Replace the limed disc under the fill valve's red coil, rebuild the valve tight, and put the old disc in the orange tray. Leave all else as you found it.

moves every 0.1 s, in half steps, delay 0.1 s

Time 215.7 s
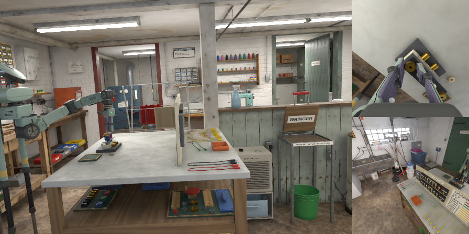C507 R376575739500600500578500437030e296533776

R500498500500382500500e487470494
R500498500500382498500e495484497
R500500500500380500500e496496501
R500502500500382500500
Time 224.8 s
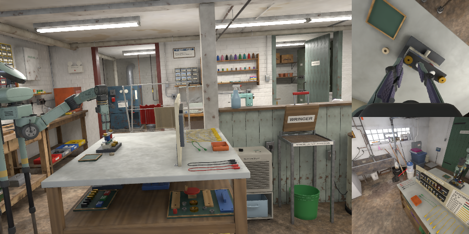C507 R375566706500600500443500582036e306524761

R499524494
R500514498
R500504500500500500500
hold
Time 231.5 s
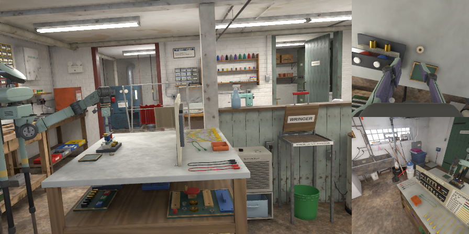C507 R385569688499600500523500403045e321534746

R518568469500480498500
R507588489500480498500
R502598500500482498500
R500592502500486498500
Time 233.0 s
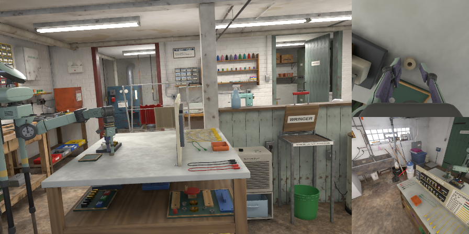C507 R389600680500600500544500410045e326548744

R500516500
R500510500
hold
R500500500
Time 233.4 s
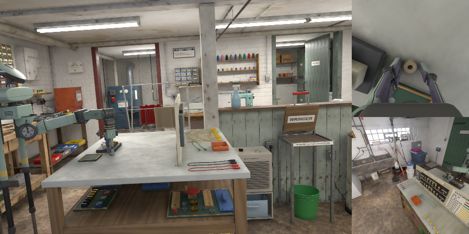C507 R389603680500600500544500410045e326550744

hold
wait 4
R500500500500500500481
hold
hold
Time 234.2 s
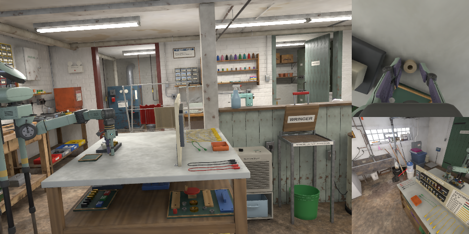C507 R389603680500600500544500410042e326550744

hold
hold
hold
hold
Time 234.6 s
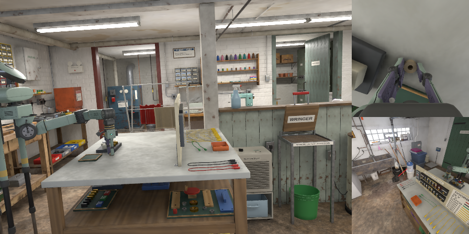C507 R389603680500600500544500410030e326550744

R500500500500500500496
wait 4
R500488500
R500474500
R500452498
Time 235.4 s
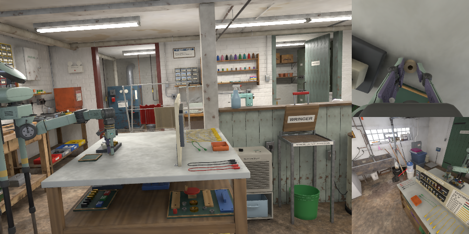C507 R390601680500600500544500410029e326549744

R497434496
R493422493
R488416489
R488418486
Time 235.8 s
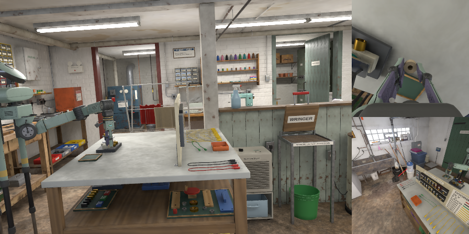C507 R389587679500600500544500410029e325543742

R488426484
R490448489
R493468493
R495486497
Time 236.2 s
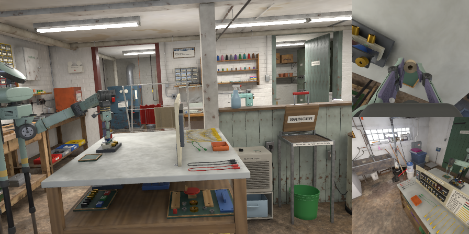C507 R386573677500600500544500410029e324535738

hold
R500500500
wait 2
B500499500
B500497500
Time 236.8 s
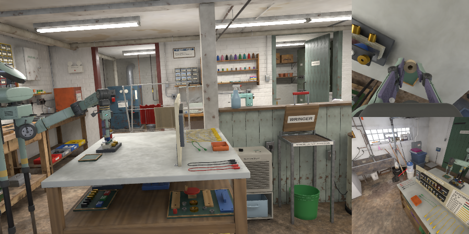C507 R386572676500600500544500410029e324534738

B501495500
B501493500
B502491500
B502489500
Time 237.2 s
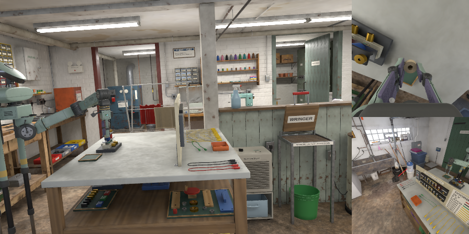C507 R386572674500600500544500410029e324534736

B502487500
B502485500
B502483500
B503481500
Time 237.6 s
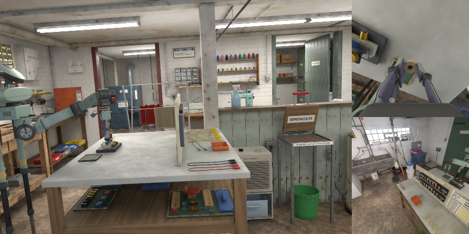C507 R387572668500600500544500410029e326534730

B503480500
B504477500
B504475500
B504474499
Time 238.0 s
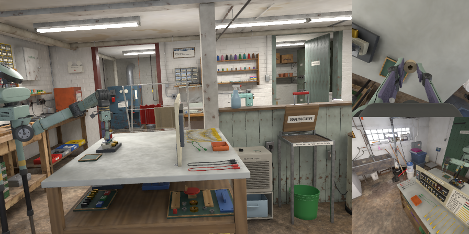C507 R389572659500600500544500410029e327534722

B504472499
B504471500
B505469500
B505468500
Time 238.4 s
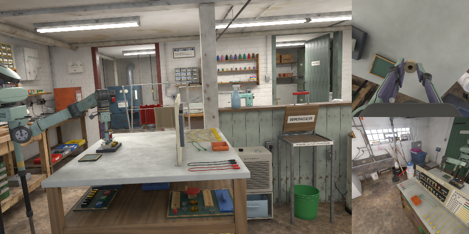C507 R392572647500600500544500410029e330534710

B505466500
B505465500
B505463500
B506461500
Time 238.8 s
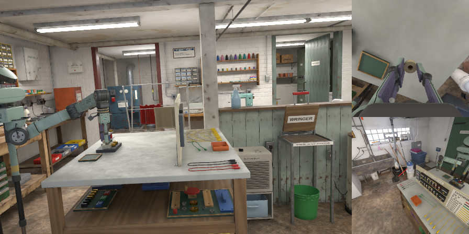C507 R395572632500600500544500410029e333534696

B506460500
B506459499
B506459499
B507458500
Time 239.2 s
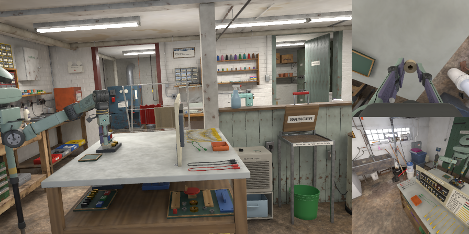C507 R398572615500600500544500410029e336534679

B507457500
B507457500
B507455500
B507454500
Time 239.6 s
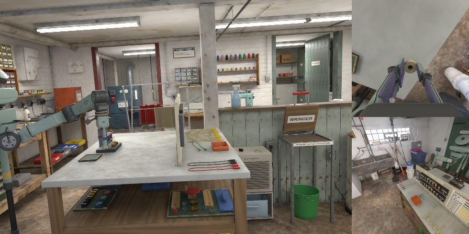C507 R402572597500600500543500410029e340534661

B506454500
R500500500 B507454500
B507453500
B507452499
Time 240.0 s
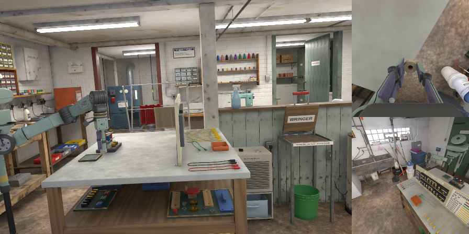C507 R406572577500600500544500410029e344534641

B507453499
B507454500
B507453500
B507453500
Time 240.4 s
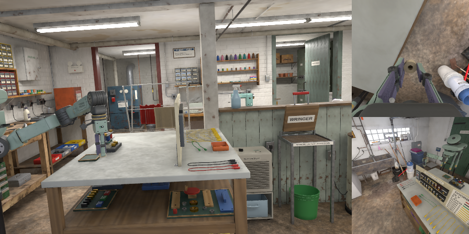C507 R410572557500600500543500410029e348534621

B507453500
B507453500
B507454499
B507454499
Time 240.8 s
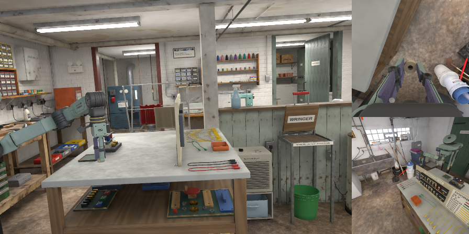C507 R414572536500600500543500410029e352534600

B507454500
B507454500
B507456500
B507458500
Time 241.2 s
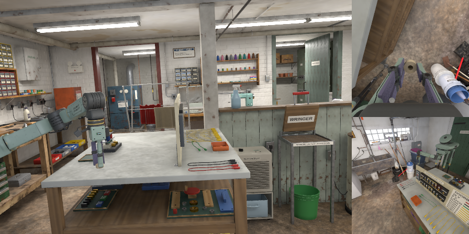C507 R418572516500600500543500410029e356534581

B506458500
B506458500
B506459500
B506461499
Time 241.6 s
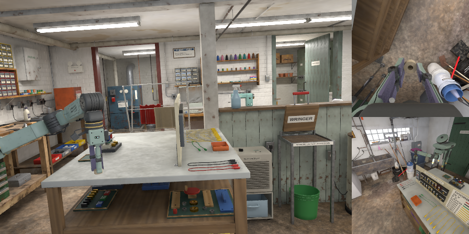C507 R421572498500600500543500410029e359534562

B506462499
B506463500
B505465500
B505466500
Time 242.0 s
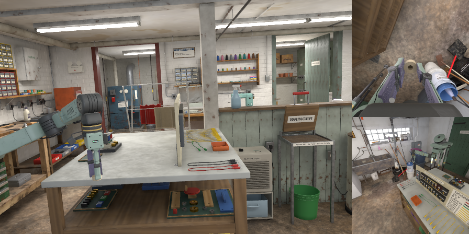C507 R424572482500600500543500410029e363534546

B505467500
B505468500
B504470500
B504472500
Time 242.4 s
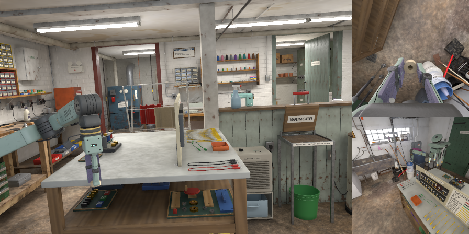C507 R427572468500600500543500410029e365534531

B504474500
B504475500
B504477500
B503479500
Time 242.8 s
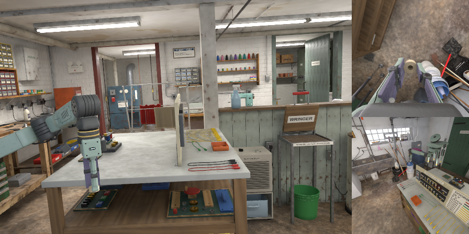C507 R429572457500600500543500410029e368534520

B503480499
B503482499
B502484500
B502487500
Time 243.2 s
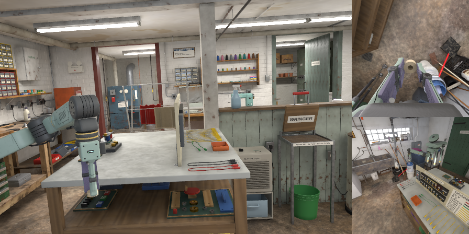C507 R431572448500600500543500410029e370534511

B502488500
B502490500
B501492500
B501494500
